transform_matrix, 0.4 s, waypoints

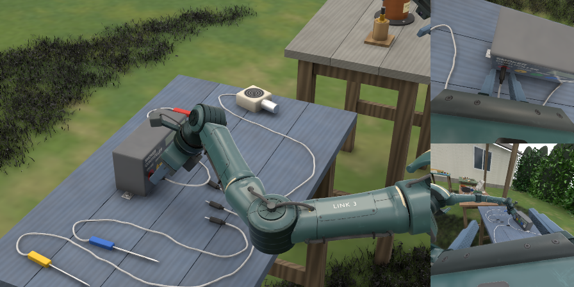R 405 -115 350, 9 99 -7, 91 -6 42, 110. L 636 416 55, 54 22 -81, 38 -93 -1, 28. Base. Camera -410 1193 991, 62 -56 -55, -68 -74 -1
right matrix: -0.413 0.906 0.094 0.405 0.102 -0.057 0.993 -0.115 0.905 0.419 -0.069 0.350; gripper: 0.110
left matrix: 0.754 0.379 0.536 0.636 0.305 -0.926 0.225 0.416 0.581 -0.006 -0.814 0.055; gripper: 0.028
base: 0.000 0.000 0.000

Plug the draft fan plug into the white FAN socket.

right matrix: -0.412 0.906 0.094 0.405 0.102 -0.057 0.993 -0.115 0.905 0.419 -0.069 0.350
left matrix: 0.750 0.379 0.543 0.628 0.306 -0.926 0.223 0.411 0.587 -0.001 -0.810 0.069
